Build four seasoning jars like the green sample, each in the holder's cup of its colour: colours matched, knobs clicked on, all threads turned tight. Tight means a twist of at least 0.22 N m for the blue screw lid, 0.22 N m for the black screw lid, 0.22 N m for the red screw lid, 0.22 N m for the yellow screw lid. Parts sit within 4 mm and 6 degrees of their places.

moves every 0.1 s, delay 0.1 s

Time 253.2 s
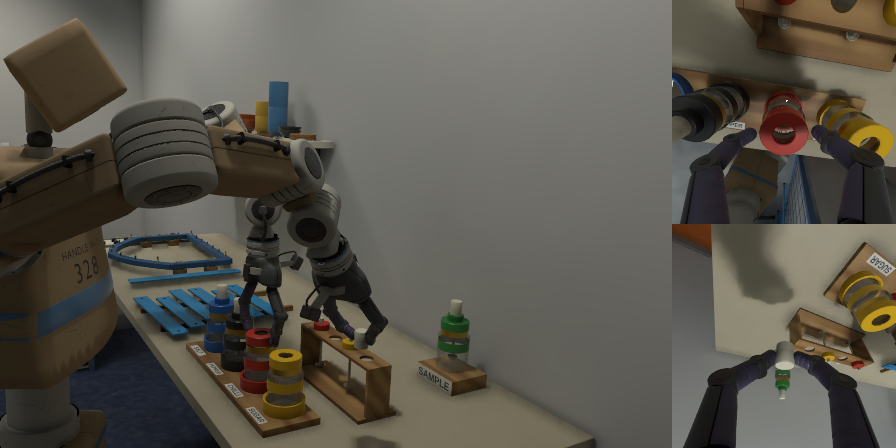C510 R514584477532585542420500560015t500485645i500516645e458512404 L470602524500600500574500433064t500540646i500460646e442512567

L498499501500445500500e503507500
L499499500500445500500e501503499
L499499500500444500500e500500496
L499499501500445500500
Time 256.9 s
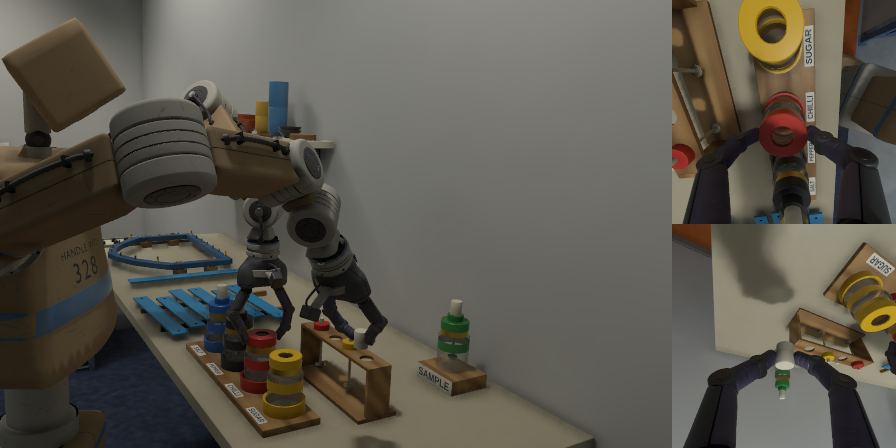C510 R514584477532585542420500560015t500485645i500516645e458512405 L470603523500600500408500460047t500531645i500467646e436502560

hold
L500501502t500466487i500549477
L500498502500499500500t500488497i500519496
L499498502500493500500t500501500i500499500
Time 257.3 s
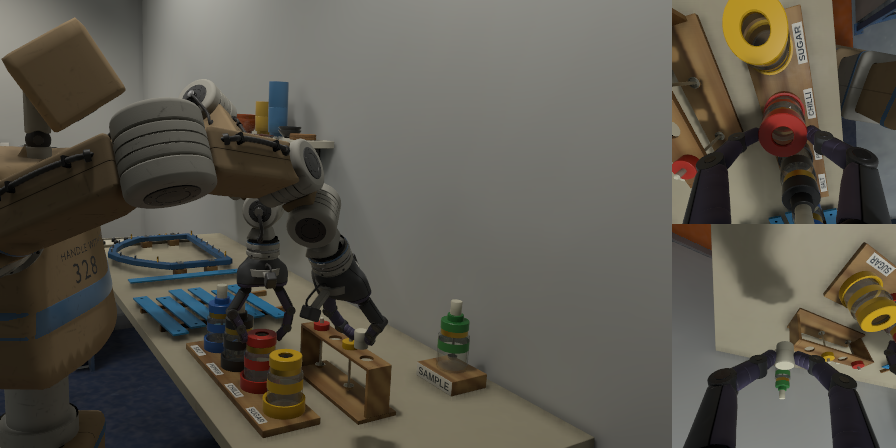C510 R514584477532585542420500560015t500485645i500516645e458512405 L470603523500600500406500466047t500531645i500467646e436502560

L499498501500484500500t500503500i500497500
L498498501500468500500t500504500i500496500
L498499501500452500500t500506500i500494500
L498499500500444500500t500506500i500495500
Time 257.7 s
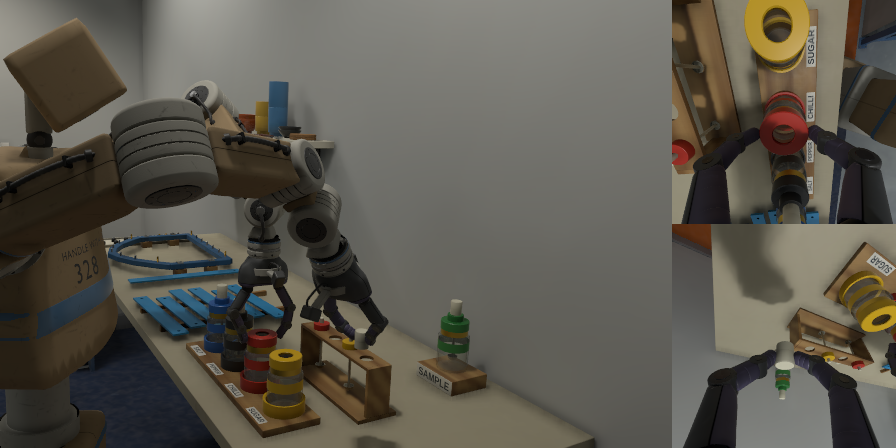C510 R514584477532585542420500560015t500485645i500516645e458512404 L470602524500600500417500444055t500536645i500464646e437503561

L498499500500444500500t500504501i500497501
L498499501500443500500t500501501
L498499501500444500500
L498499501500443500500i500501500
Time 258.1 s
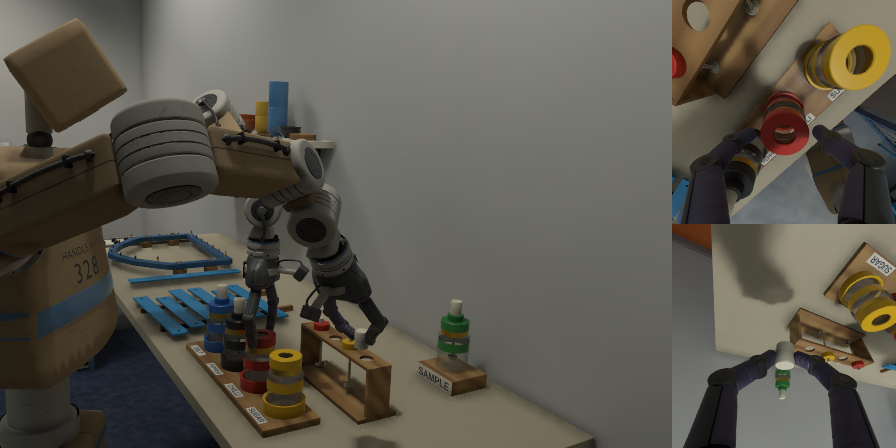C510 R514584477532585542420500560015t500485645i500516645e458512404 L470602524500600500484500401065t500541646i500459647e439507565

L498499501500444500500
L499499501501444500500
L499499501501443500500
L498499501500443500500
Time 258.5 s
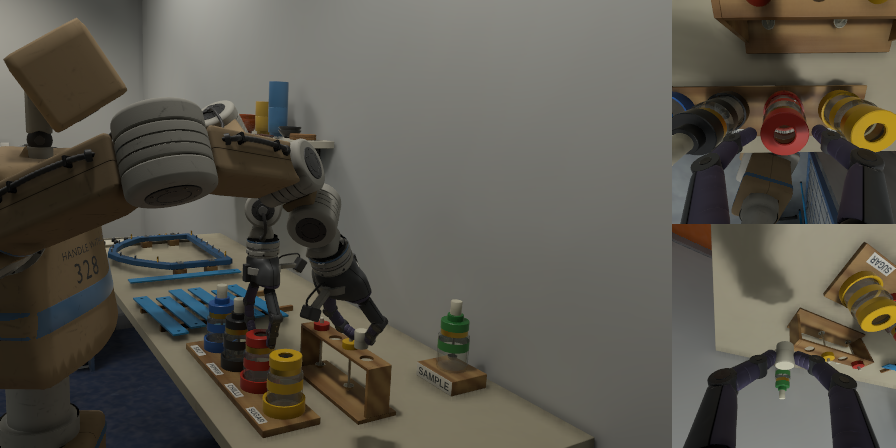C510 R514584477532585542420500560015t500485645i500516645e458512404 L470602524500600500562500421064t500541646i500460647e442512567

L498499501500445500500e502504501
L499499501500443500500e501502498
L498499500500443500500e500500498
L498500500500444500500e500501499
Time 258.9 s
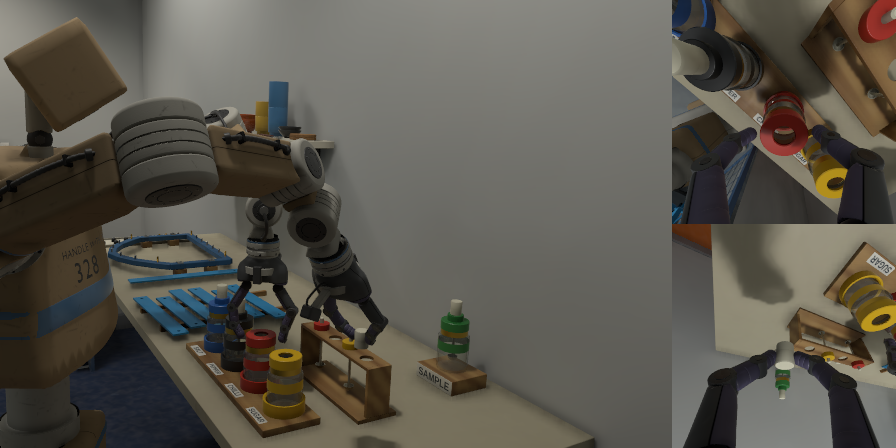C510 R514584477532585542420500560015t500485645i500516645e458512404 L470602524500600500600500493064t500541646i500460647e443514568

L499499501500445500500e500500498
L499499501500444500500
L499498501500446500500e500500499
L498499501500467500500
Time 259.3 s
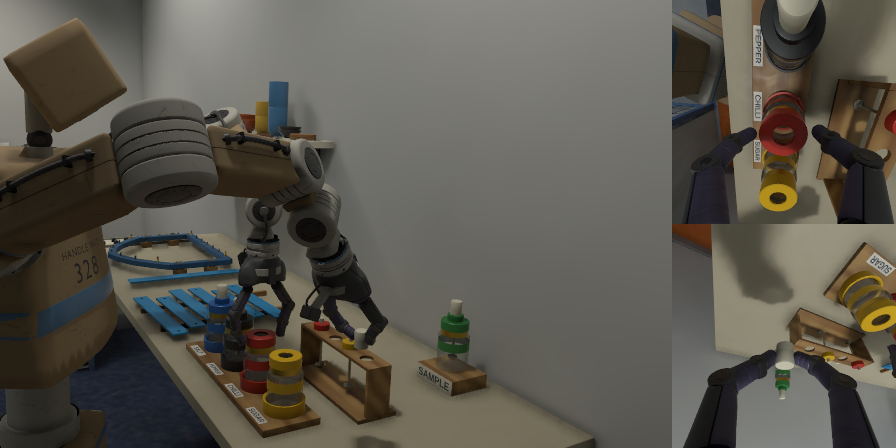C510 R514584477532585542420500560015t500485645i500516645e458512404 L470602524500600500572500569064t500541646i500460647e443515568

L498499501500488500500
hold
hold
Lt500488500i500512500
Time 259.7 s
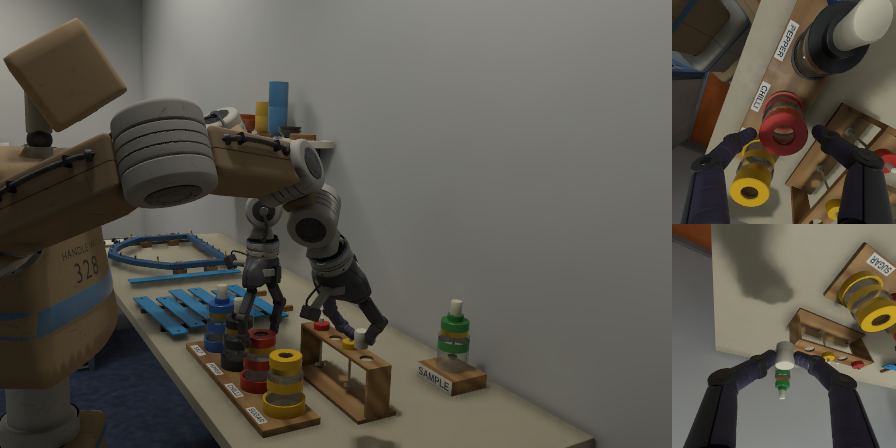C510 R514584477532585542420500560015t500485645i500516645e458512404 L470603524500600500549500587064t500541646i500460647e443514567

hold
Lt500495499i500507499
Lt500482494i500529490
Lt500465485i500551474
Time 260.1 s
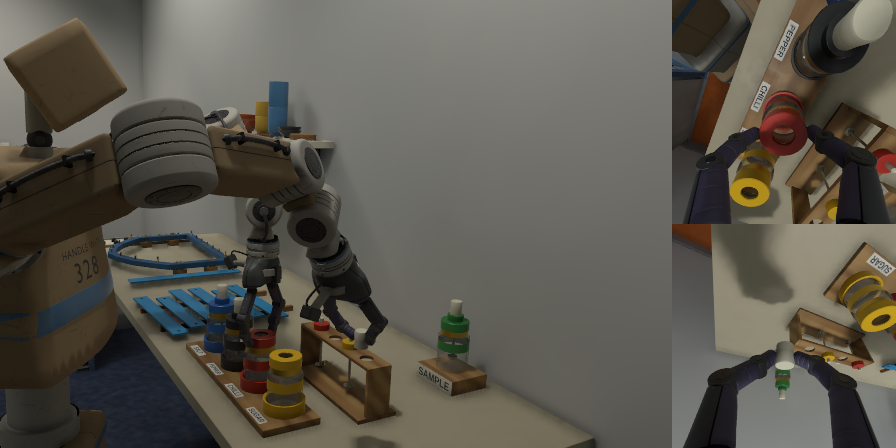C510 R514584477532585542420500560015t500485645i500516645e458512404 L470603524500600500549500587052t500534647i500465647e443514567

Lt500455477i500560460
L498499501500506500500i500560461
L499501501500516500500t500455477i500561459
L499503501500531499500e498495496
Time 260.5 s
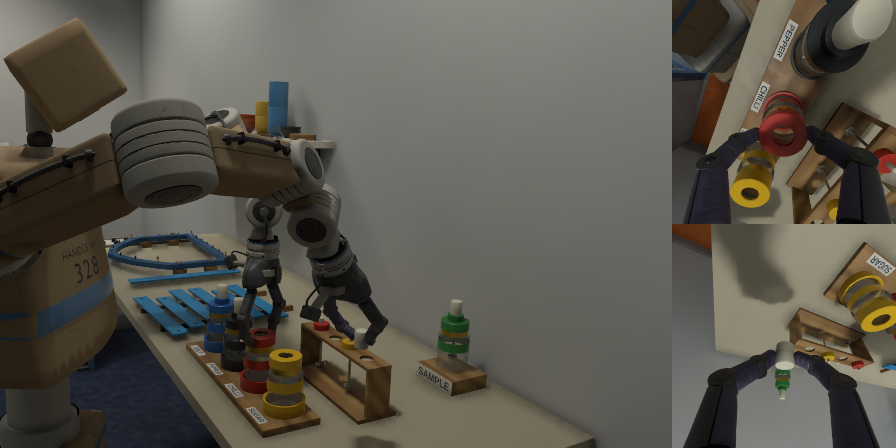C510 R514584477532585542420500560015t500485645i500516645e458512404 L470603524500600500550500587048t500531645i500467646e443514567

L499505501500546499500t500456478i500561460
L498507501500555500500
L498507501500558500500
L498508501500559500500
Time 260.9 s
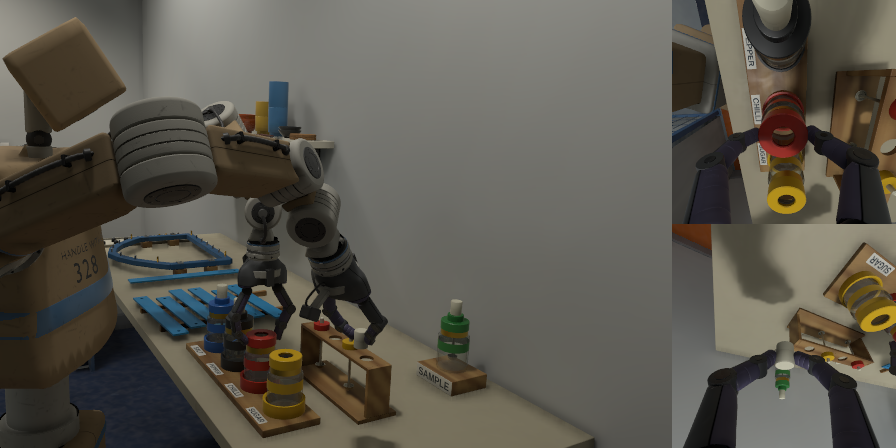C510 R514584477532585542420500560015t500485645i500516645e458512404 L470604524500600500591500542047t500531645i500467645e442511566

L498509501501558500500e496494490
L498509501501559500500e496493489
L498508501500559500500e496494490
L498508501500558500500e498497492
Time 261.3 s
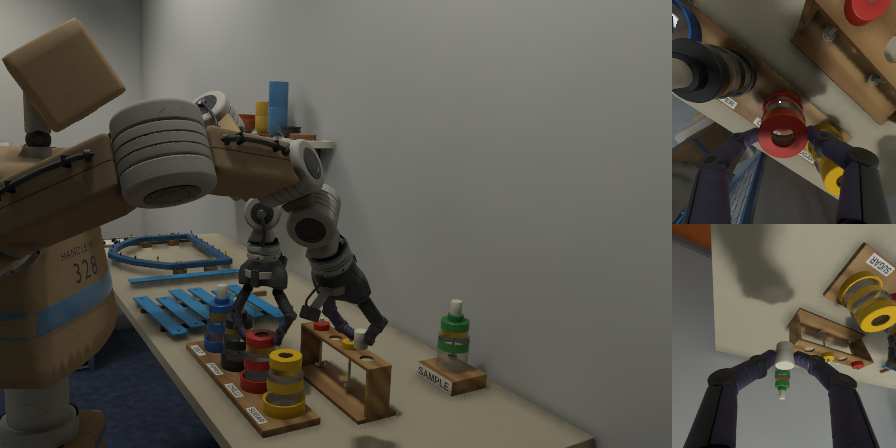C510 R514584477532585542420500560015t500485645i500516645e458512404 L471604523500600500591500459047t500531645i500467645e439507563

L498508501500559500500e500502495
L498508501500559500500e503506498
L498508501500559500500e503505498
L498508501500550500500e504506499
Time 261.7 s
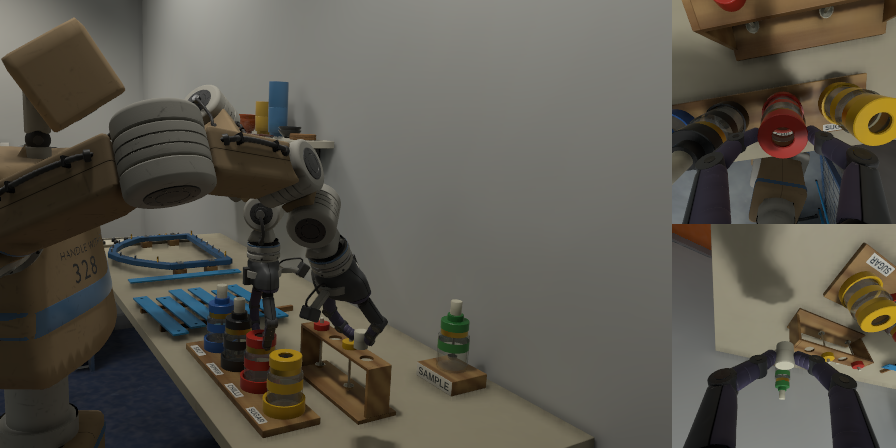C510 R514584477532585542420500560015t500485645i500516645e459512405 L471604523500600500530500405047t500531645i500467645e438505561

L498508502500534500500e504507500
L499508502500519500500
L499508502500510500500
L498508501500506500500
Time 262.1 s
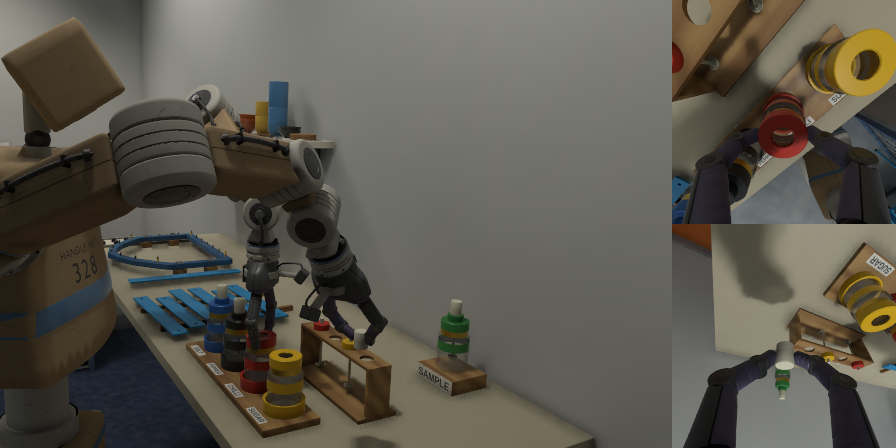C510 R514584477532585542420500560015t500485645i500516645e459512405 L470604523500600500477500403047t500531645i500467645e438505561

hold
L499508502
hold
hold
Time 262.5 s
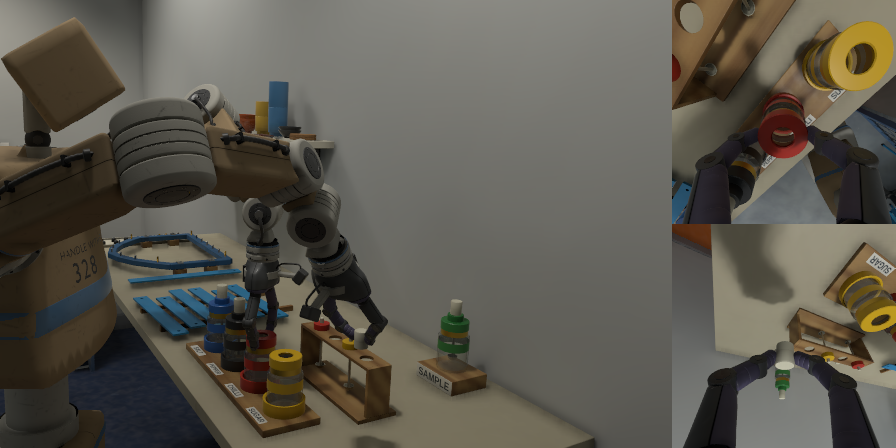C510 R514584477532585542420500560015t500485645i500516645e459512405 L470604523501600500472500404047t500531645i500467645e438504561

L498508502500518501500e504507501
L498508502500535501500e504506500
L498508502500533500500e503505498
L498508502500523500500e503506499
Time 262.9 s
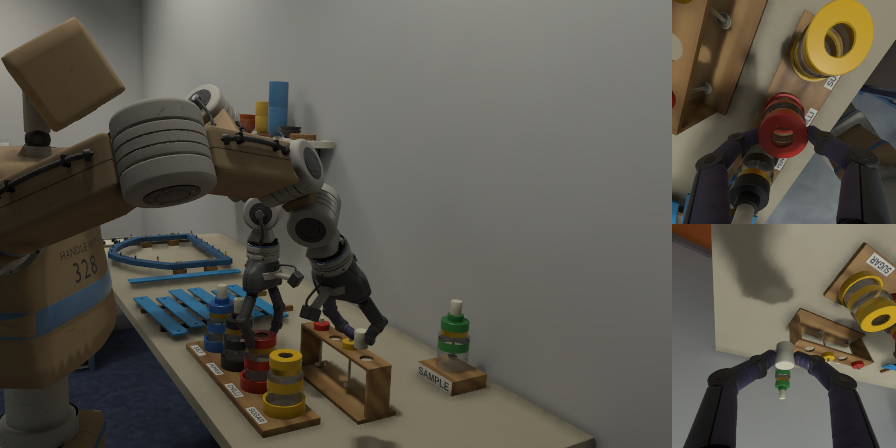C510 R514584477532585542420500560015t500485645i500516645e459512405 L470604523500600500444500417047t500531645i500467645e438505561

L498508502500514500500e504508501
L498508502500508501500e505509501
L498508502500504501500e505508500
hold
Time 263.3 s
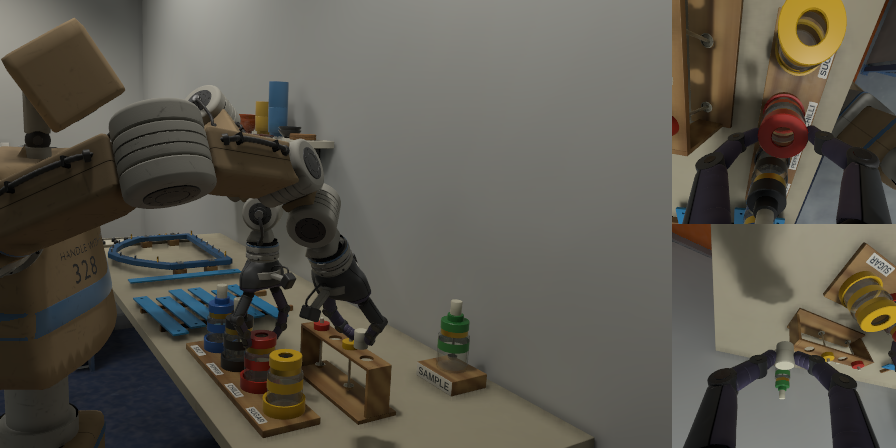C510 R514584477532585542420500560015t500485645i500516645e459512405 L470604523500600500430500429047t500531645i500467645e438505561

hold
hold
L498508502500519500500
L498508502500536500500
L498508502500533500500
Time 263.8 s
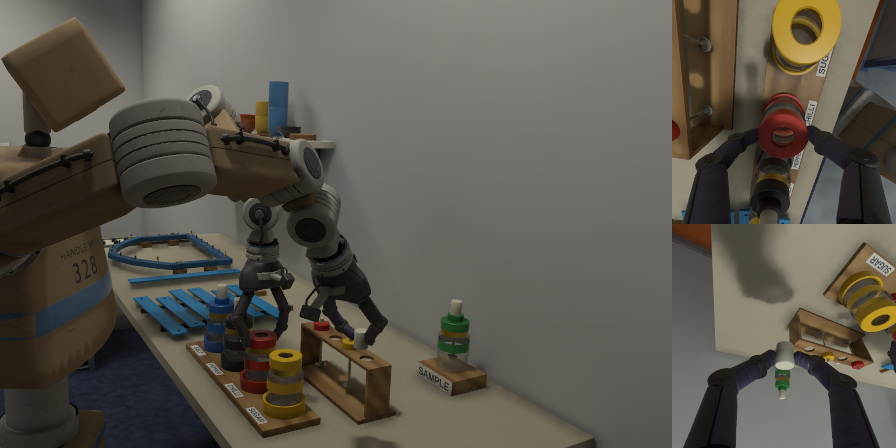C510 R514584477532585542420500560015t500485645i500516645e459512405 L470604523501600500423500437047t500531645i500467645e438504561

L498508502501522501500
L498508502501514501500
L498508502500508500500
L498508502500504500500
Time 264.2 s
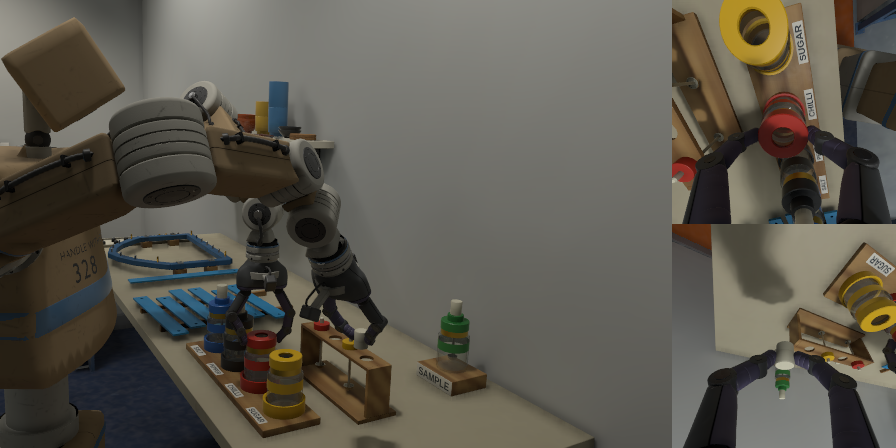C510 R514584477532585542420500560015t500485645i500516645e459512405 L470604523500600500405500468047t500531645i500467645e437503559

hold
hold
L498508501500509501500
L498508501500517501500
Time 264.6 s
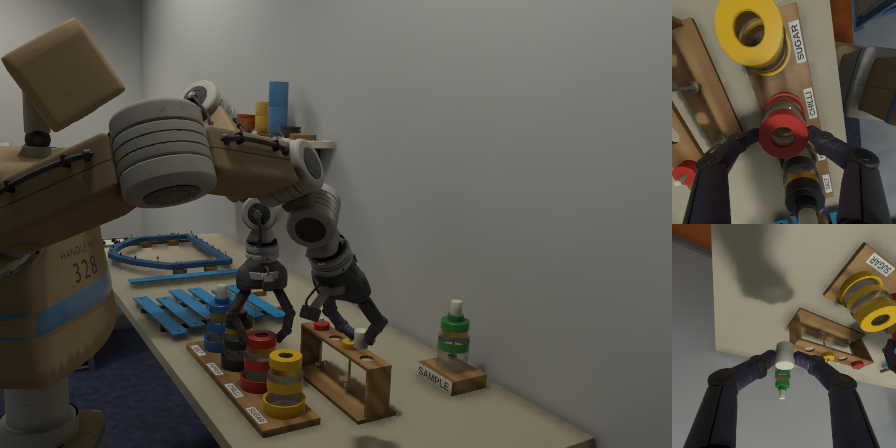C510 R514584477532585542420500560015t500485645i500516645e459512405 L470604523501600500405501470047t500531645i500468645e437503560

L498508501500513500500
L498508501500506500500
hold
hold
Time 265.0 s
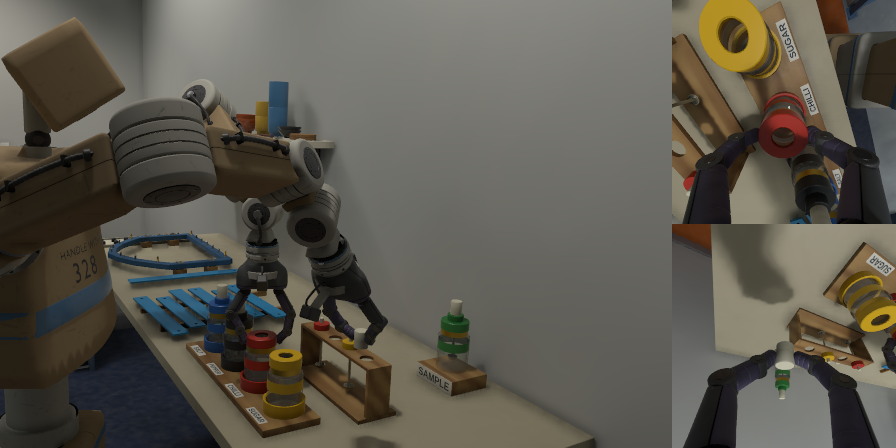C510 R514584477532585542420500560015t500485645i500516645e459512405 L470604523501600500401501484047t500531645i500467645e436502559

L498502501t500475492i500537487
L498497501t500499500i500501501
L498497501t500502500i500499500
L498496500500500500500t500504500i500497500
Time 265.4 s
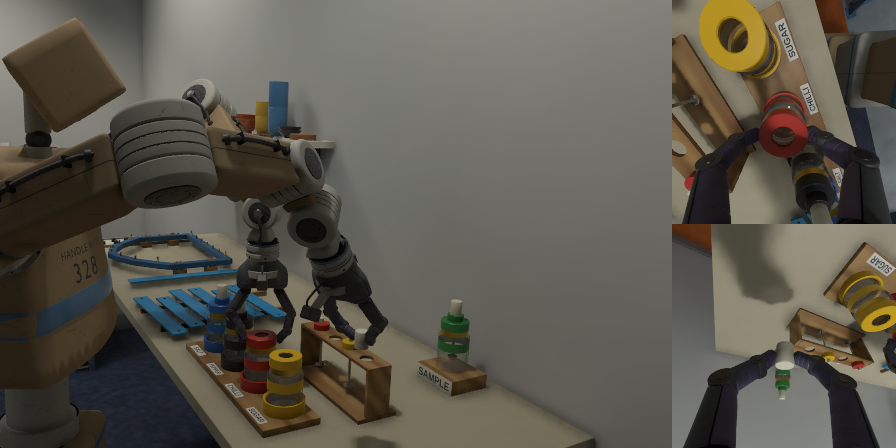C510 R514584477531585542420500560015t500485645i500516645e459512405 L470604524500600500401500485049t500532645i500466646e436502559

L498487501500494500500t500506500i500495500
L498477502500485499500t500507500i500494500
L500476504500471498500t500505501i500496501
R498499503 L502481506499458497500t500502501
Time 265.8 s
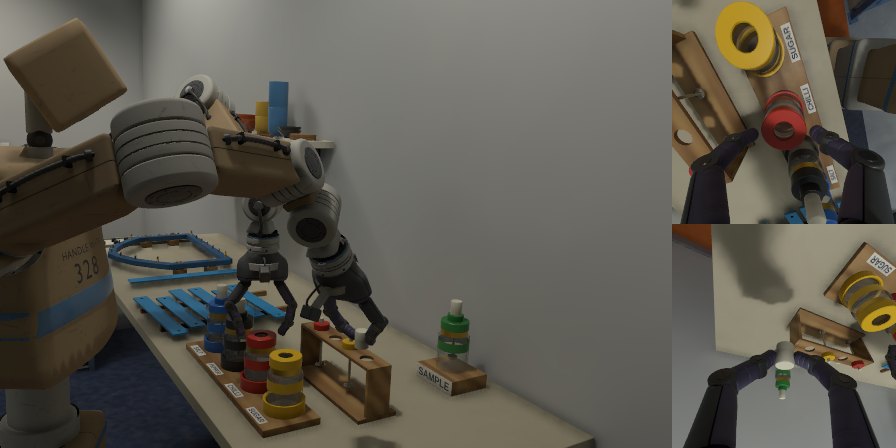C510 R514584477532585542420500560015t500485645i500516645e458512404 L470599524501600500403501475061t500539645i500461646e434499560

R497500516 L505486511499452497500
R496501531 L508488515499452497500
R495502543 L511490520498452497500
R494503548 L513491524497451497500
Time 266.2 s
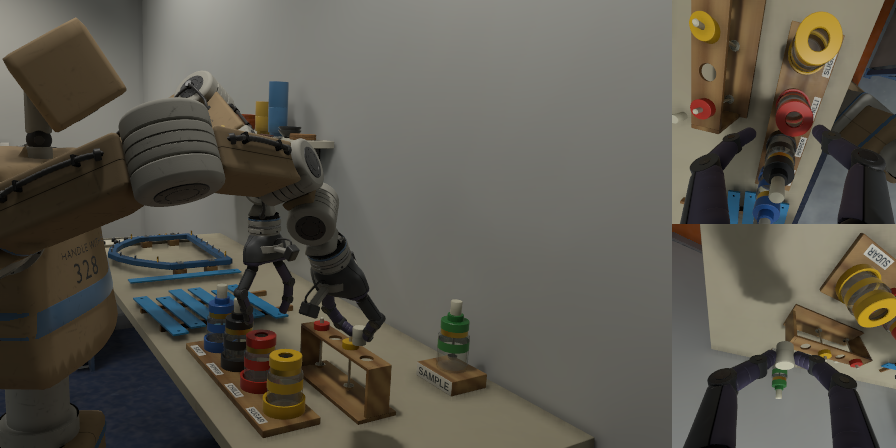C510 R513584483531585542420500560015t500485645i500516645e460512409 L473592528505600501439504421065t500541646i500459647e433498566

R494504549 L516492528497451496500
R495505550501500500500e506505545 L519493532497451496500
R497507549 L523496537496451496500
R498511546 L524497539495452496500
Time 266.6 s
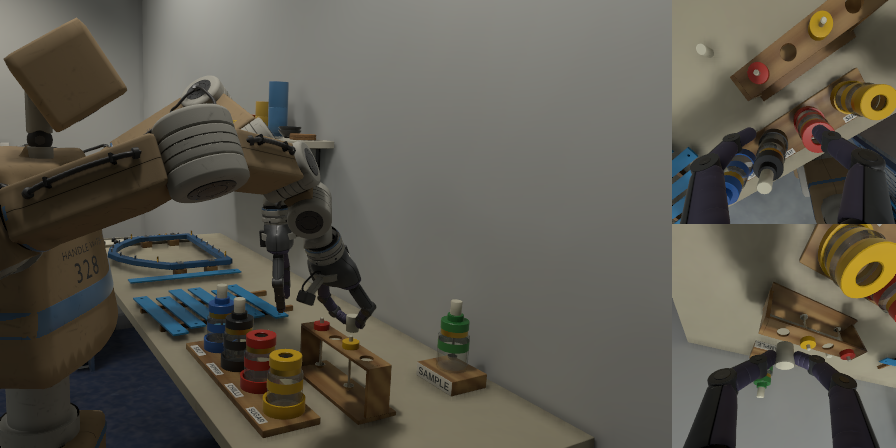C510 R511586504531585542420499560015t500485645i500516645e463513427 L480589539509600501506501400065t500541646i500459647e434500575

R500515540501501500500 L524499539494451496500
R502516529 L522500536494451496500
R502510514 L521502531494452496500
R500503504 L520503528494452496500
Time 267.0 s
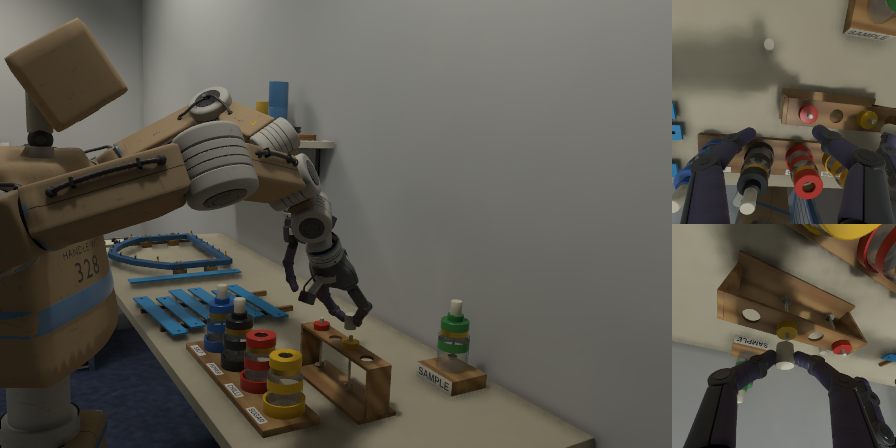C510 R511593521531585543420498561015t500485645i500516645e463519443 L490589556514599501570491429065t500541646i500459647e435505584

L518505525493452496500
L516507522493452496500e506515505
L516510521492452496500e506517505
L515512519491453495500e507519505
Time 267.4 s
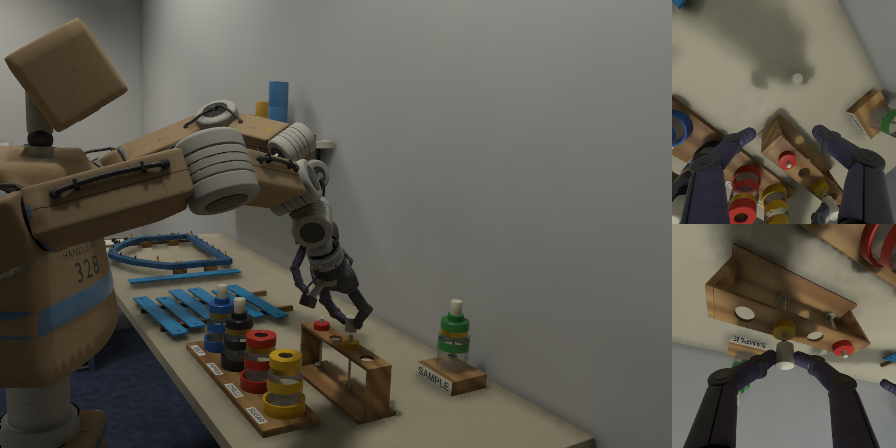C510 R511594522531585543420499561015t500485645i500516645e463520445 L498592568518598502598482494065t500541646i500459647e437511589

L514514517491452495500
L513515514490453495500
L512517511489454495500
L511520510489452495500
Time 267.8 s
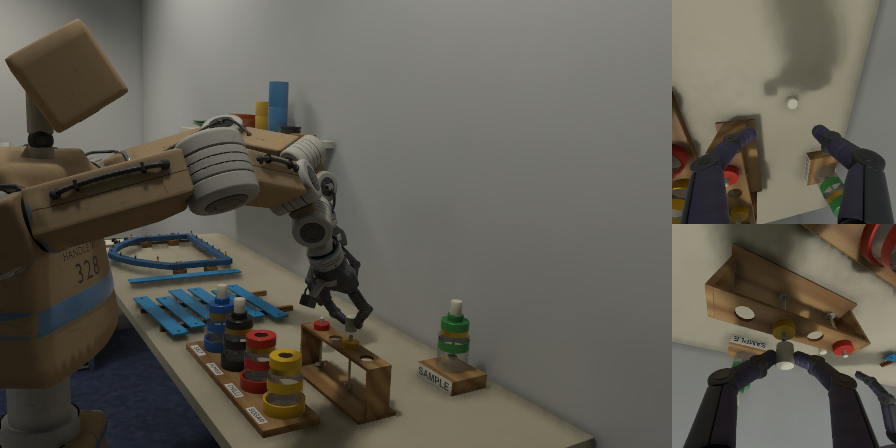C510 R511594522531585543420499561015t500485645i500516645e463520445 L505598576523597503577480560065t500541646i500459647e439519592

L510522507489453496500
L509523505488454495500
L508522503489459495500
L506519501490466496500
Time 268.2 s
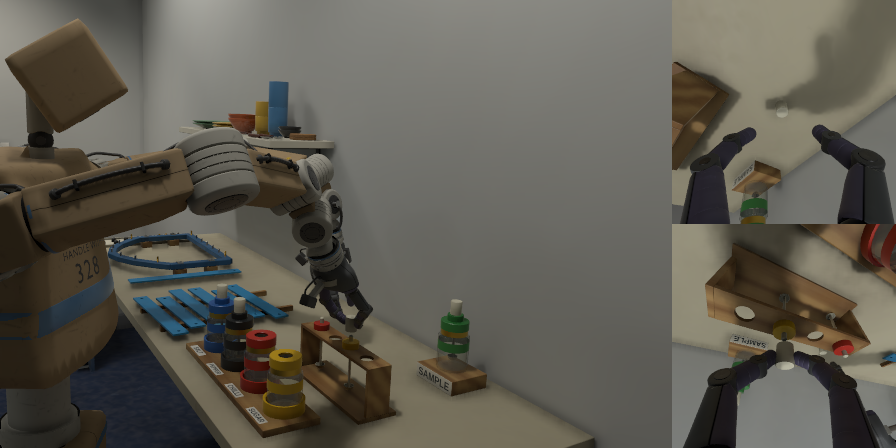C510 R511594522531585543421499561015t500485645i500516645e463520445 L510608580527596504518491598065t500541646i500459647e441530594

L503512500494479497500
L499503499498493499500
L498498499
hold
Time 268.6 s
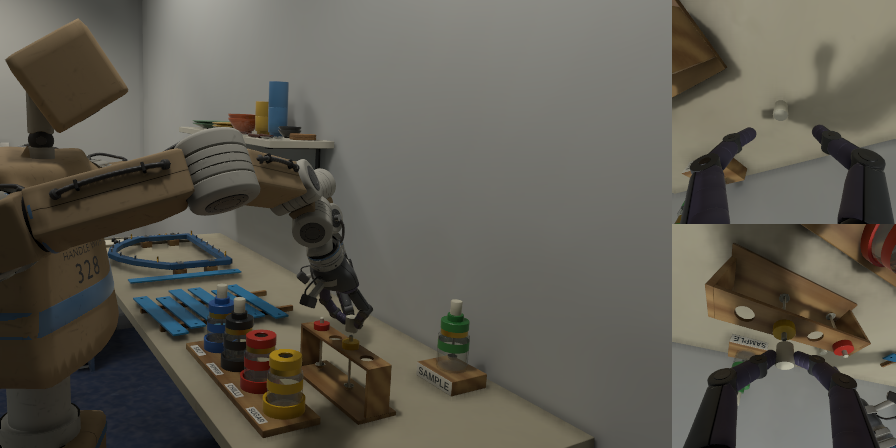C510 R511594522531585543420499561015t500485645i500516645e463520445 L512614581529596504485500599065t500541646i500459647e442535594

hold
hold
hold
R499498498 L498498497
R499498497
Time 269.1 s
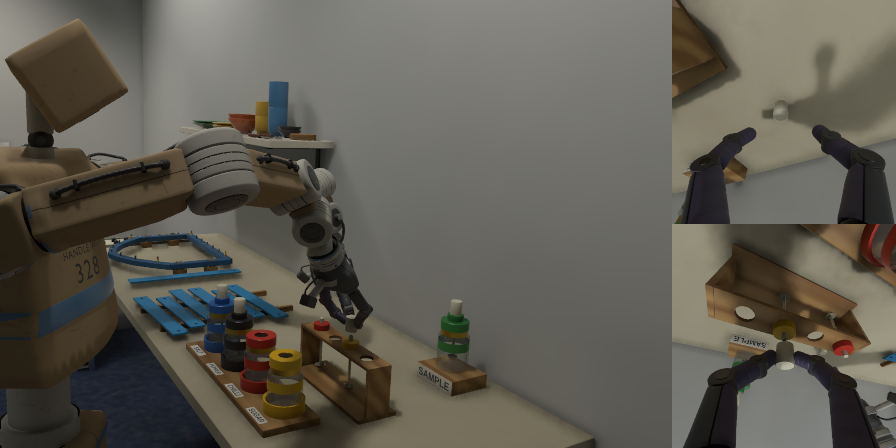C510 R511594522531585543420499561015t500485645i500516645e463520445 L513614581529596504485500599065t500541646i500459647e442535594

L498498497
L498498498
hold
hold
R498502499
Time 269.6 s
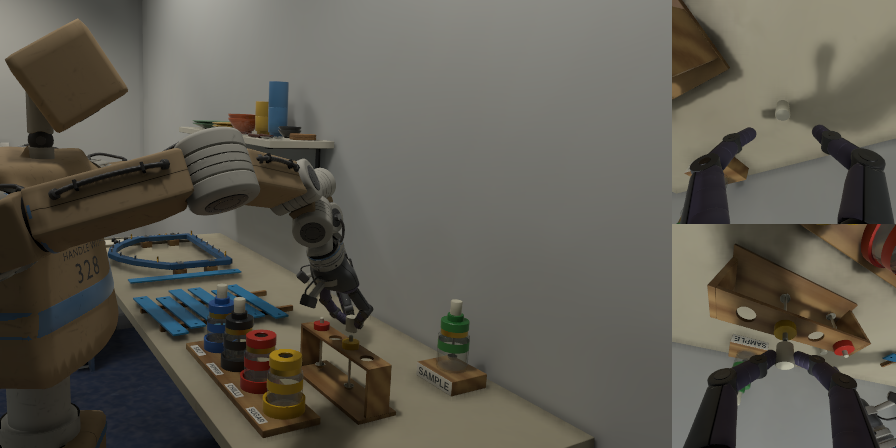C510 R511593522531585543420499561015t500485645i500516645e463520444 L512613580529596504485500599065t500541646i500459647e442535594

R498505499499500499500
R498507498
R498507498
R499507499
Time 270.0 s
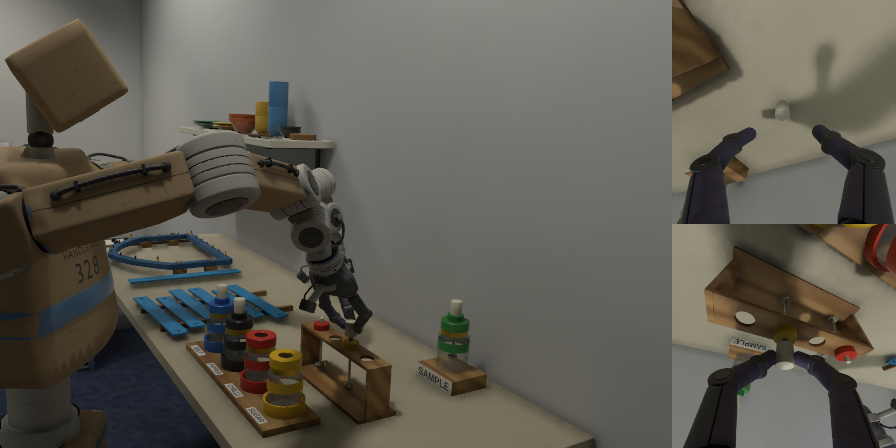C510 R511596522532585542420500561015t500485645i500516645e463521445 L512613580529596504485500599065t500541646i500459647e442535594

R499506499
R498503499
hold
R498500498t500533480
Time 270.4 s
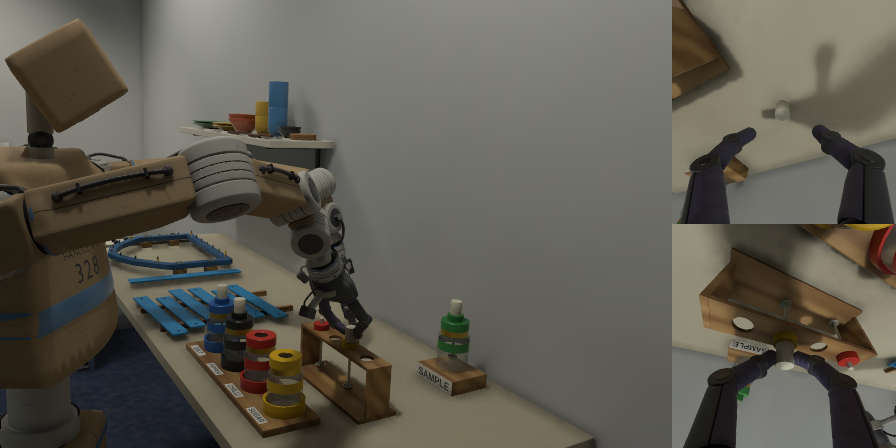C510 R511598522532585542421500561015t500485645i500516645e464523445 L512613580529596504485500599065t500541646i500459647e442535594

hold
hold
R499504499
R499508499
R498511498
